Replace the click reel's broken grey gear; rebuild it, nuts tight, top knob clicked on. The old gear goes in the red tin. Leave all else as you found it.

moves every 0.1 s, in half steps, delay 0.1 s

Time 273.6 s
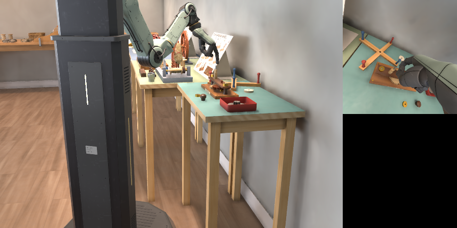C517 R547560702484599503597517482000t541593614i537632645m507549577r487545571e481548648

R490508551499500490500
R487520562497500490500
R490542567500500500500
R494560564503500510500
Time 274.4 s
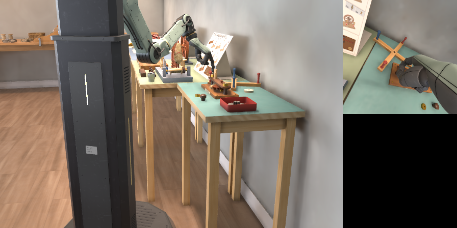C517 R543575724483599503597517482000t541593614i537632645m507549577r487545571e478544656

R500518500
R499506498
hold
hold
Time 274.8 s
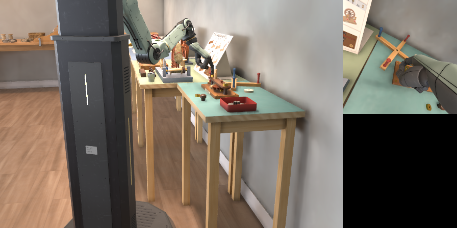C517 R543579724483599504597517482000t541593614i537632645m507549577r487545571e478545655

R512500490
R521500479
R519500474
R511500474
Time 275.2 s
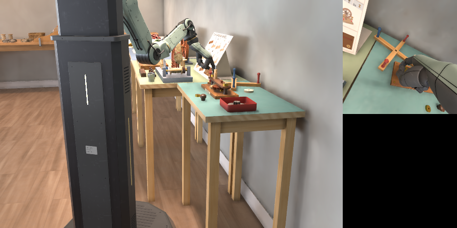C517 R546579721483599504597517482000t541593614i538631645m507549577r487545571e479546653

R505500474
R500500473i497500500
R493500475i496498501
R486500479
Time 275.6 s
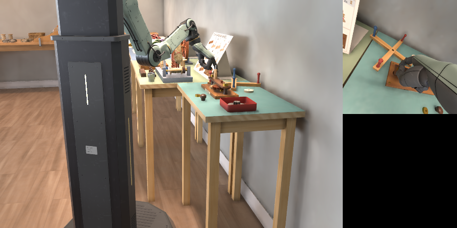C517 R547579716483599504597517482000t541593614i539635644m507549577r487545571e478548650

R479500485498500501500i497495502
R477500492
R477500500i500495502
R477502507
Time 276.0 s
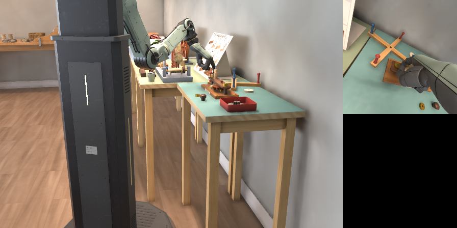C517 R544579713484599504597517482000t541593614i534634645m507549577r487545571e476549648

R481500514i502496501
R485500519i503498500
R492500523
R500500527
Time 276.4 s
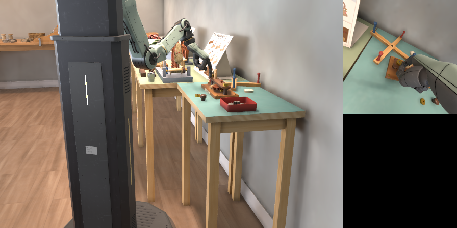C517 R539579716483599503597517481000t541593614i533628646m507549577r487545571e474549649

R508500527i505501499
R514500521i505503499
R519498515
R523498508i503506498
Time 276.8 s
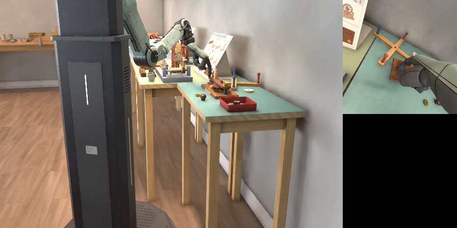C517 R540580720483599503597517482000t541593614i536624647m507549577r487545571e476548652

R527498500i502507498
R525500493i501508497
R523500485i500509497
R517500480i499508497
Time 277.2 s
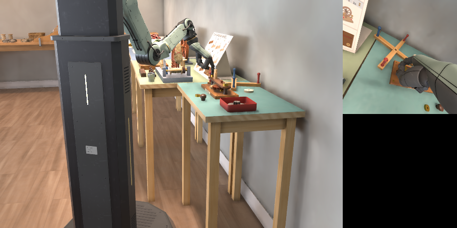C517 R545579721483598503597517483000t541593614i541629645m507549577r487545571e479546653

R510500476i498506498
R501500475i497504499
R493500477i497503499
R489500482i497497502
